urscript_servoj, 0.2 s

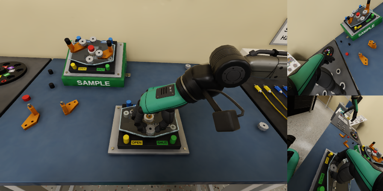R joints 143 74 -128 140 103 -45 -7, 366 -113 70, 1 3 -100, 39 92 3, 20, tips 13 30 124, 23 64 124, 7 64 125, -10 43 56, -22 42 51. L joints 56 84 -23 116 82 -76 20, 496 346 154, 0 0 -100, -99 17 0, 96, tips 15 12 123, 21 -106 124, 4 -106 125, -13 -107 122, -28 -104 102. Torso joints 181. Base. Head -16 32. Camera 176 -24 379, 69 -23 -69, -26 -96 6
servoj([2.4991, 1.2948, -2.2378, 2.4494, 1.7942, -0.7782, -0.1270]) # right
rq_move(203) # right
set_thumb([0.013, 0.030, 0.124]) # right
set_index([0.023, 0.064, 0.124]) # right
set_middle([0.007, 0.064, 0.125]) # right
set_ring([-0.010, 0.043, 0.056]) # right
set_little([-0.022, 0.042, 0.051]) # right
servoj([0.9723, 1.4586, -0.3998, 2.0317, 1.4367, -1.3321, 0.3572]) # left
rq_move(0) # left
set_thumb([0.015, 0.012, 0.123]) # left
set_index([0.021, -0.106, 0.124]) # left
set_middle([0.004, -0.106, 0.125]) # left
set_ring([-0.013, -0.107, 0.122]) # left
set_little([-0.028, -0.104, 0.102]) # left
set_torso([0.181])
set_base([0.000, 0.000, 0.0000])
set_head([-0.2728, 0.5575])

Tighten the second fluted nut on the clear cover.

servoj([2.4200, 1.2811, -2.1680, 2.3991, 1.9130, -0.8066, -0.3300]) # right
rq_move(239) # right
set_thumb([0.013, 0.031, 0.124]) # right
set_index([0.023, 0.065, 0.124]) # right
set_middle([0.007, 0.065, 0.125]) # right
set_ring([-0.011, 0.043, 0.056]) # right
set_little([-0.021, 0.042, 0.051]) # right
servoj([0.9708, 1.4591, -0.4006, 2.0308, 1.4366, -1.3302, 0.3563]) # left
set_base([0.000, 0.000, 0.0002])
set_head([-0.2755, 0.5563])
